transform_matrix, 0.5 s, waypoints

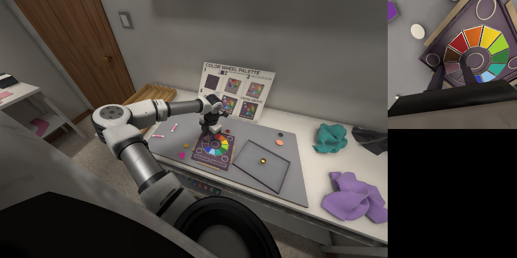R 663 165 800, 0 0 -100, -39 -92 0, 40. Base. Camera 239 36 1361, 59 30 -75, 46 -89 0
matrix: 0.919 -0.394 -0.001 0.663 -0.394 -0.919 0.002 0.165 -0.002 -0.001 -1.000 0.800; gripper: 0.040
base: 0.000 0.000 0.000

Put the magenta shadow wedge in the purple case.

matrix: 0.908 -0.418 0.000 0.656 -0.418 -0.908 0.001 0.168 -0.001 -0.001 -1.000 0.819; gripper: 0.047
